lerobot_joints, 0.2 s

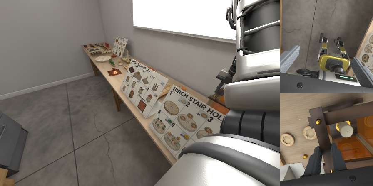R joints 139 39 108 86 42 53 -12, 186 -661 1032, 7 0 -100, -100 1 -7, 21. L joints 157 31 -107 83 146 -115 57, 305 152 1414, 0 0 -100, 0 -100 0, 110. Torso joints 488. Base. Head -35 40. Camera 110 -49 1371, 63 -44 -64, -57 -82 0
{"right_j1.pos": 139.2, "right_j2.pos": 39.1, "right_j3.pos": 107.7, "right_j4.pos": 85.8, "right_j5.pos": 41.8, "right_j6.pos": 53.3, "right_j7.pos": -11.6, "right_grip.pos": 19, "left_j1.pos": 157.4, "left_j2.pos": 30.7, "left_j3.pos": -107.2, "left_j4.pos": 83.3, "left_j5.pos": 146.0, "left_j6.pos": -115.4, "left_j7.pos": 56.8, "left_grip.pos": 100, "t1.pos": 487.8, "forward.pos": 0.0, "left.pos": 0.0, "turn_left.pos": 0.0, "pan.pos": -34.9, "tilt.pos": 39.9}

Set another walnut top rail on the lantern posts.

{"right_j1.pos": 139.2, "right_j2.pos": 39.1, "right_j3.pos": 107.7, "right_j4.pos": 85.8, "right_j5.pos": 41.8, "right_j6.pos": 53.3, "right_j7.pos": -11.6, "right_grip.pos": 41, "left_j1.pos": 157.4, "left_j2.pos": 30.7, "left_j3.pos": -107.2, "left_j4.pos": 83.3, "left_j5.pos": 146.0, "left_j6.pos": -115.4, "left_j7.pos": 56.8, "left_grip.pos": 100, "t1.pos": 487.8, "forward.pos": 0.2, "left.pos": 0.0, "turn_left.pos": 0.0, "pan.pos": -34.8, "tilt.pos": 39.9}
